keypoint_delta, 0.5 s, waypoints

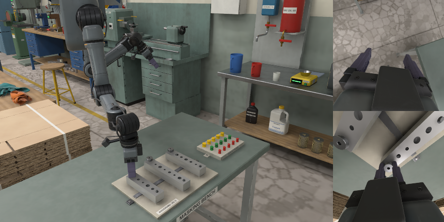R -148 641 907, 0 100 0, 18 0 -98, 24. L -88 441 1844, 54 83 16, 28 0 -96, 94. Base. Camera 1526, -1 39 92, 100 2 0

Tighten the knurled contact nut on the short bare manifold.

R503500499525500469475500533 L501500500500499499500500499 B500500500
